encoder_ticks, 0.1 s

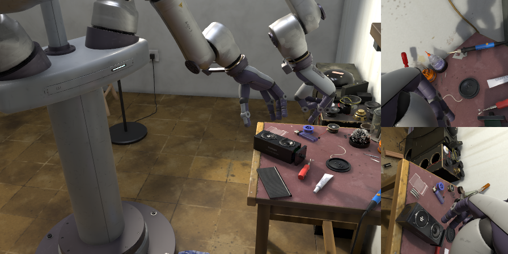R joints -39 84 85 -140 21 85, 493 273 128, 43 -23 -87, 25 96 -13, 90, tips 16 -2 137, 27 105 138, 5 105 138, -17 105 134. L joints 20 59 78 102 -22 -108, 587 378 117, -13 -3 -99, -87 -47 13, 0, tips 24 -49 89, 22 -52 137, 6 -36 99, -11 -30 89. Camera 974 -517 606, -61 63 -48, 74 67 -4
1607,3000,3014,459,2282,3012,90,16,-2,137,27,105,138,5,105,138,-17,105,134,2274,2715,2936,3209,1797,821,0,24,-49,89,22,-52,137,6,-36,99,-11,-30,89

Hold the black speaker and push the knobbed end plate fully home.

1583,3050,2971,392,2300,3038,89,17,-2,137,27,105,138,5,105,138,-17,105,134,2268,2752,2880,3286,1794,755,0,23,-49,89,22,-51,137,5,-36,99,-11,-30,88
